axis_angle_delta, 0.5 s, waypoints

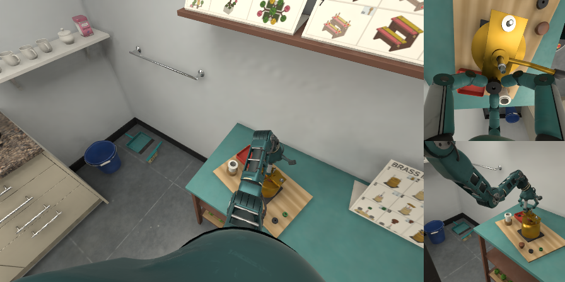R 602 -49 171, 0 1 -100, -68 73 1, 28, tips 0 -22 135, 19 11 136, -20 11 135. Base. Camera 100 27 918, 58 22 -78, 35 -93 0

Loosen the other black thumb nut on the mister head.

position: 0.1 -0.1 0.1; rotation: -0.01 0.00 -1.00 51.6; gripper: 2.2; thumb: 0.0 0.3 0.0; index: -0.4 -0.2 0.0; middle: 0.3 -0.2 0.0
base: 0.0 0.0 0.0
